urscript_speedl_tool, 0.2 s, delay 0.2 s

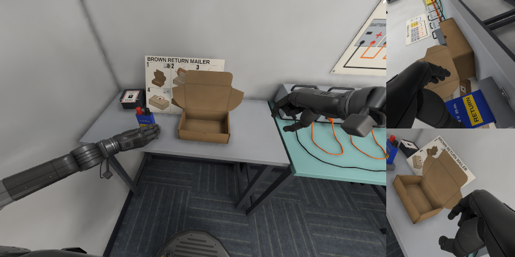R 250 287 300, -13 96 25, -45 -28 85, 20, tips 15 22 124, 15 72 125, 6 44 74, -10 40 66, -21 39 60. L -210 463 416, 7 34 94, -100 5 6, 96, tips 15 12 123, 21 -106 124, 4 -106 125, -13 -107 122, -28 -104 102. Base. Camera 562, 0 73 68, 100 0 0

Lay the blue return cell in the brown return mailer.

speedl(in_tool([0.000, 0.000, 0.000, 0.00, 0.00, 0.00]), a=5) # right
rq_move(201) # right
set_thumb([0.000, 0.000, 0.000]) # right
set_index([0.000, 0.000, 0.000]) # right
set_middle([0.000, 0.000, 0.000]) # right
set_ring([0.000, 0.000, 0.000]) # right
set_little([0.000, 0.000, 0.000]) # right
speedl(in_tool([0.005, 0.015, -0.007, 0.02, -0.01, 0.07]), a=5) # left
rq_move(0) # left
set_thumb([0.000, 0.000, 0.000]) # left
set_index([0.000, 0.000, 0.000]) # left
set_middle([0.000, 0.000, 0.000]) # left
set_ring([0.000, 0.000, 0.000]) # left
set_little([0.000, 0.000, 0.000]) # left
set_base([0.000, 0.000, 0.00])
